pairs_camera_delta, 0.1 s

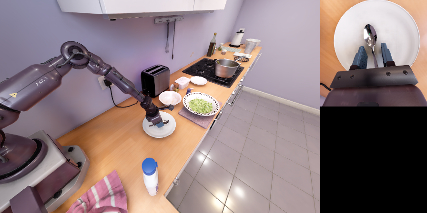R -3 94 641, 35 62 71, 27 66 -71, 38. Camera 1432, 0 -73 -68

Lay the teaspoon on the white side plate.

position x=+0 y=+0 z=+0 rotation rx=+0.0 ry=+0.0 rz=-0.1 grip=+7
